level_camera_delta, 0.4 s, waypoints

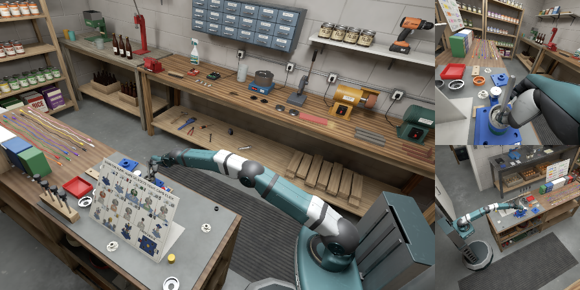R -263 855 831, -43 88 -20, -43 0 90, 13, tips 15 27 124, 15 67 126, 7 43 72. Base. Camera 1008, 6 61 79, 100 -9 0

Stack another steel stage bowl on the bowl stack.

R500473500500500500532t500477500i500523500m500501502 B500500500
